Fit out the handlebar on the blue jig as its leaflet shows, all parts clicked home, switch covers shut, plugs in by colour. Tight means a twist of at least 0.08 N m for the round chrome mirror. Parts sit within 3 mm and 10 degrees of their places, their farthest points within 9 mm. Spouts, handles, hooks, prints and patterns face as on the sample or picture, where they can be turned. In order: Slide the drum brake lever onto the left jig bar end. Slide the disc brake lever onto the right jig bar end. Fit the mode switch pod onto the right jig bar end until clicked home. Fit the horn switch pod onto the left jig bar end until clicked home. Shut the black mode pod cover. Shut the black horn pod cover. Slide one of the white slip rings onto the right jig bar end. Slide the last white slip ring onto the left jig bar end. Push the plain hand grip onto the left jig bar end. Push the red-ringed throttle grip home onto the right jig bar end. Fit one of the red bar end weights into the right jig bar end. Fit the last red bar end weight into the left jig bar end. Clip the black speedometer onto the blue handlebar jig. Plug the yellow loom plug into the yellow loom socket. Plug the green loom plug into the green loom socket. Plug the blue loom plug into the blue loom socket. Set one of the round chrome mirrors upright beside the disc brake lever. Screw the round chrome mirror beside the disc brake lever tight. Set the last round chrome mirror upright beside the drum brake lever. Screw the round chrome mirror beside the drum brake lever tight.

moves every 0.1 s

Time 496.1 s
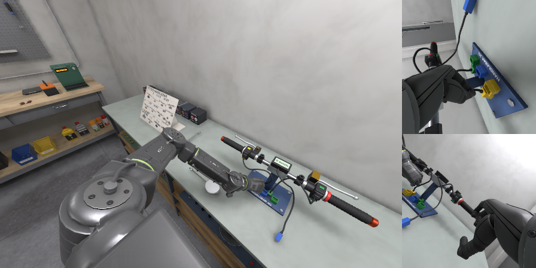C539 R596636253531577556538436567032t512509591i513569591m505536562r492534555l482532550e596584149 L570658339543559568416500554000t507461602i515463603m506463555r492465550l482466545e472589340 E543540

Lt505497499i500505498l500500499
Lt506495499i501505498m500499498r499499498l500500498
hold
Li501506497l500499499
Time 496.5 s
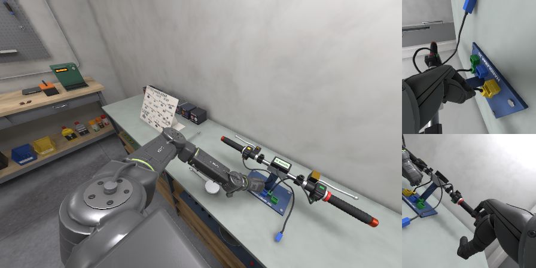C539 R596636253531577556538436567032t512509591i513569591m505536562r492534555l482532550e596584149 L570658339543560568416500554000t507461602i516464603m506462554r491464548l482465543e472589340 E543540

Lt506503502i499496502
Li499494502m500501504r500501503l501501503
Lt506498500i500499500m500501505r500502504l501502504
Lt505500500i500498501
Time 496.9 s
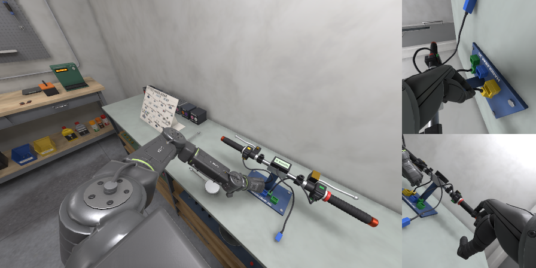C539 R596636253531577556538436567032t512509591i513569591m505536562r492534555l482532550e596584149 L570658339543560568416500554000t507461603i515462603m506463557r491466551l482467546e472589340 E543540

Lt505508501i499491502m500500504r500501503
Lt505516501i499482502m500500504r500501503l500501502
Lt505518502i499480502
Lt503513501i499485500
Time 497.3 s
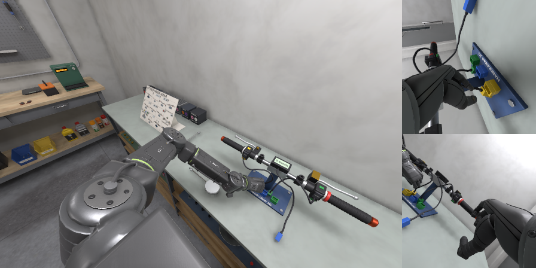C539 R596636253531577556538436567032t512509591i513569591m505536562r492534555l482532550e596584149 L570658339543560568416500554009t511476604i514446606m506463562r491467554l482468549e472589340 E543540

Lr500500501l500500501
hold
Lt501500500i499500499
Li499501500
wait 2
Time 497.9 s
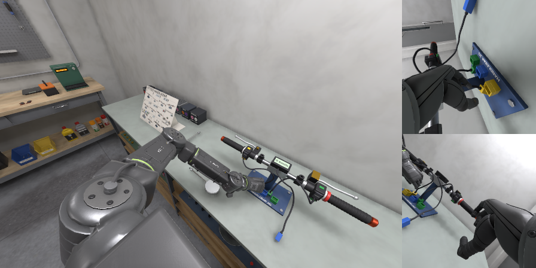C539 R596636253531577556538436567032t512509591i513569591m505536562r492534555l482532550e596584149 L570658339543560568416500554013t512479604i513443606m506463562r491467555l482468549e472589340 E543540

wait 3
L502502499500499500500
L506508499502496499500
L509512500503494498500
L510514502503494498500
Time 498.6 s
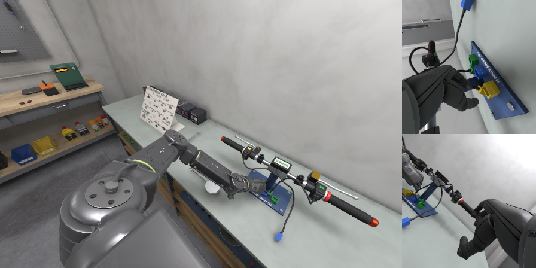C539 R596636253531577556538436567032t512509591i513569591m505536562r492534555l482532550e596584149 L572660339542558570414500551013t512479604i513443606m506463562r491467555l482468549e474592339 E543540

L508513504502495499500
L507511507
L504508507
L502504505
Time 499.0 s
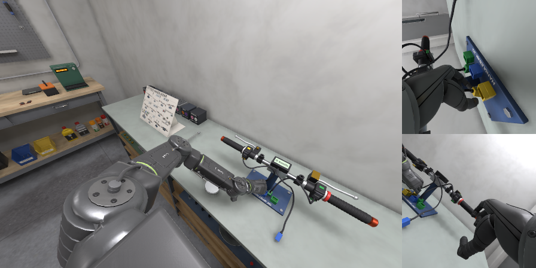C539 R596636253531577556538436567032t512509591i513569591m505536562r492534555l482532550e596584149 L575664341539557573412500547013t512479604i513443606m506463562r491467555l482468549e477596336 E543540

hold
hold
Lt500496501i500506500
hold
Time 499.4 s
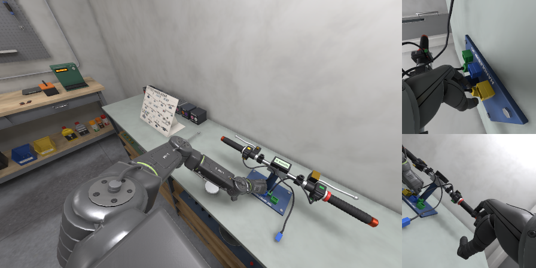C539 R596636253531577556538436567032t512509591i513569591m505536562r492534555l482532550e596584149 L575664342539557573412500547012t512478604i513444606m506463562r491467555l482468549e478596336 E543540

Lt500495500i500507500
Lt500494500i501507500
Lt500494500i501507500
Lt500495500i501508499
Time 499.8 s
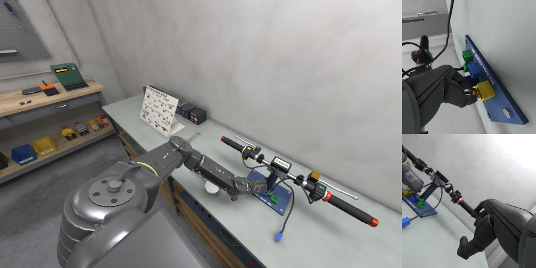C539 R596636253531577556538436567032t512509591i513569591m505536562r492534555l482532550e596584149 L575664342539557573412500547002t512472605i513451606m506463562r491467555l482468549e478596336 E543540

Lt500494500i501507499
Lt500494500
Lt500496499
Lt500493497i501508497
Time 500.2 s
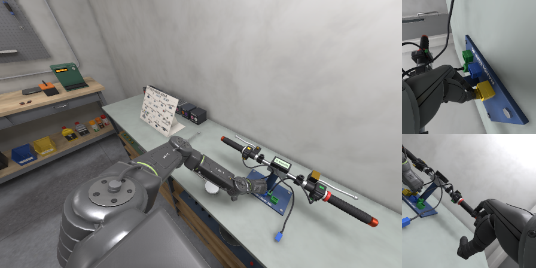C539 R596636253531577556538436567032t512509591i513569591m505536562r492534555l482532550e596584149 L575664342539557573412500547000t512466605i514456606m506463562r491467555l482468549e478596336 E543540

Lt501491497i502510497m500500498r500499498l501499498
Lt501494498i501507498m500500497r500500497
Lt501494498i501507498
Lm500500497r500500498l500500498
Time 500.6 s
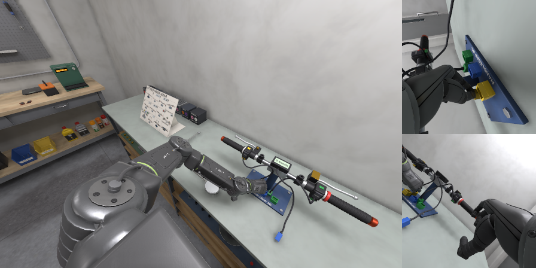C539 R596636253531577556538436567032t512509591i513569591m505536562r492534555l482532550e596584149 L575664342539557573412500547000t512466604i514457605m506463559r491466552l482467548e478596336 E543540

L498499499i501506498
L497496495t501499499i500501499m500500499r500499500l500500499
L494493491t501508500i499491501m500500503r500500502l500500501
L493490487t501514500i499483500m500500505
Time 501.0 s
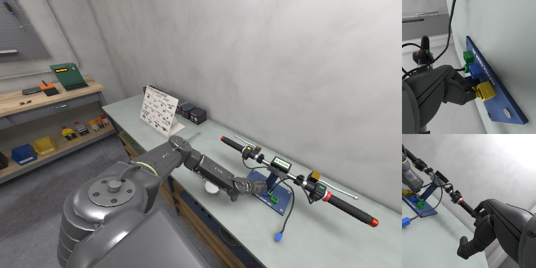C539 R596636253531577556538436567032t512509591i513569591m505536562r492534555l482532550e596584149 L575663340539557573412500547000t512468604i514456605m506463558r492466552l482467547e477596336 E543540

L492488486t500513500
L491488486r500500502l500500501
L492489486l500500501
L494492490r500500502l500500501
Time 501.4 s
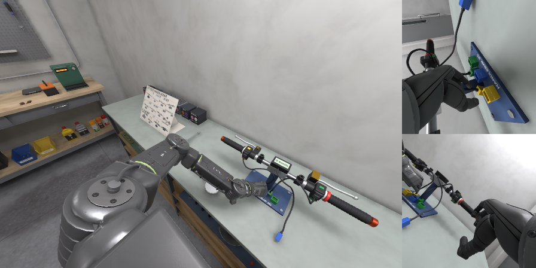C539 R596636253531577556538436567032t512509591i513569591m505536562r492534555l482532550e596584149 L572660336539557573412500547016t513480604i513441605m506463562r492466554l482467548e475594337 E543540

Ll501500501
L498498498l501500501
hold
Ll500500501
hold
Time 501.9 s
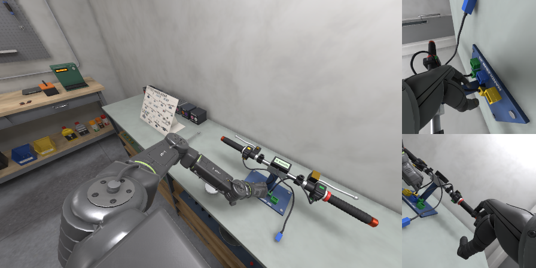C539 R596636253531577556538436567032t512509591i513569591m505536562r492534555l482532550e596584149 L571659334539557573412500547016t512481604i513440605m506463562r492466556l482467550e474594338 E543540

hold
L500500499504504499500e501499500
L501501499509509499500
L502502499513514498500
L502503499515517498500
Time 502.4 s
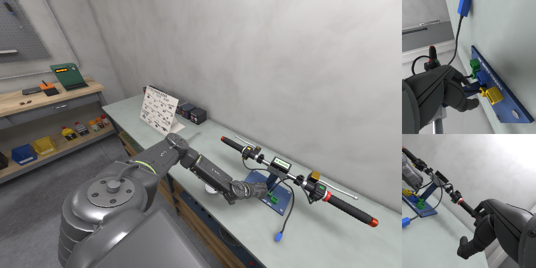C539 R596637253531577556538436567032t512509591i513569591m505536562r492534555l482532550e596584149 L572659334545550573416497554016t512481604i513440605m506463562r492466556l482467550e474594338 E543540

L501503499516518498500
L502503500516518498500
L503504501514516499500
L506504504511513499500
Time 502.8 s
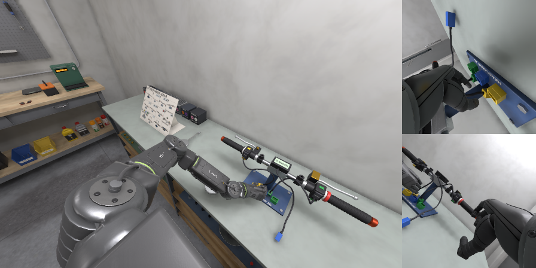C539 R596637253531577556538436567032t512509591i513569591m505536562r492534555l482532550e596584149 L574660334561536570428487569016t512481604i513440605m506463562r492466556l482467550e473596337 E543540

L509504507507508499500e507503497
L510505510
L507504508
hold
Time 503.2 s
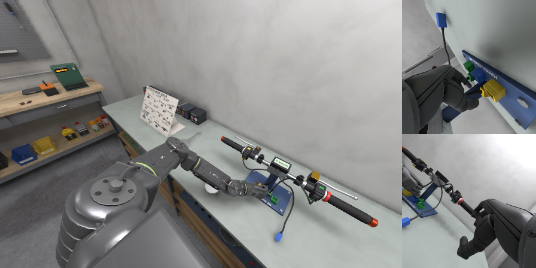C539 R596637253531577556538436567032t512509591i513569591m505536562r492534555l482532550e596584149 L577662337566531568433484573016t512481604i513440605m506463562r492466556l482467550e475597336 E543540

hold
Lt500498500i499503500
Lt500496500i500505500
L499499500t500496500i500505500
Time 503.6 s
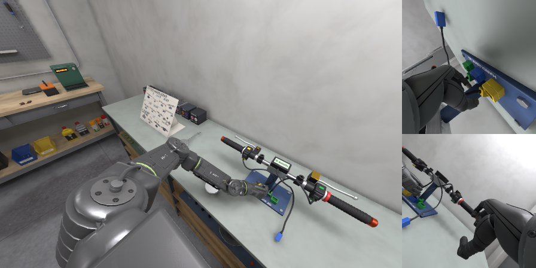C539 R596637253531577556538436567032t512509591i513569591m505536562r492534555l482532550e596584149 L578662337566531568433484573014t513479604i513443605m506463562r492466556l482467550e475598336 E543540

Lt500496500i500506500
Lt500496500i500505500
Li501506500
Lt500497500i501506500
